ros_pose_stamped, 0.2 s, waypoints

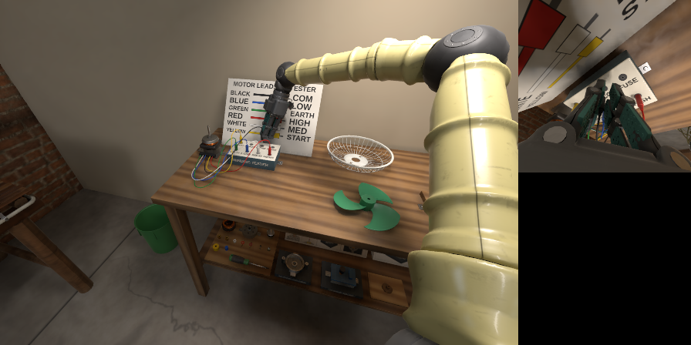R 861 -357 106, 2 32 -95, -100 4 0, 11. Head -21 37. Camera 131 -33 509, 74 -29 -61, -37 -93 0
pose: {position: {x: 0.8606, y: -0.3566, z: 0.1061}, orientation: {x: -0.683, y: 0.713, z: 0.110, w: 0.117}}
gripper: {position: 0.0105}
head: {pan: -0.375, tilt: 0.651}

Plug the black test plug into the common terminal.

pose: {position: {x: 0.8601, y: -0.3563, z: 0.1021}, orientation: {x: -0.683, y: 0.713, z: 0.110, w: 0.117}}
gripper: {position: 0.0000}
head: {pan: -0.373, tilt: 0.651}
